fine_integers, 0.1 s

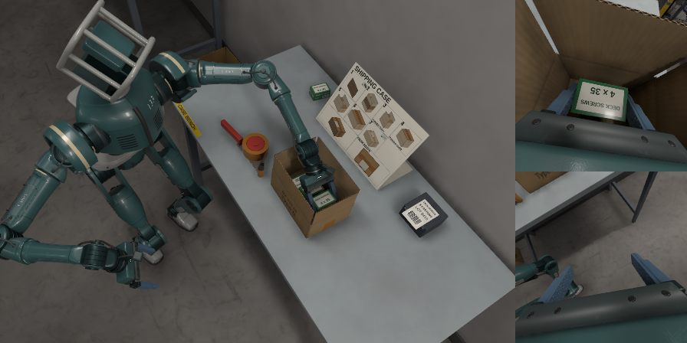R 459 -276 186, 33 47 -82, 82 -57 0, 104. L 694 307 111, 64 -21 -74, -32 -95 -2, 80. Base. Camera 965 -398 1443, -34 41 -85, 74 67 2
45923,-27551,18583,-24454,-12701,-7725,10424,69364,30685,11105,27966,-4759,10853,7956,0,0,0

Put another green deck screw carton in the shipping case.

45897,-27551,18587,-24454,-12700,-7726,10424,69293,30613,9404,27969,-4770,10868,6955,12,-16,3
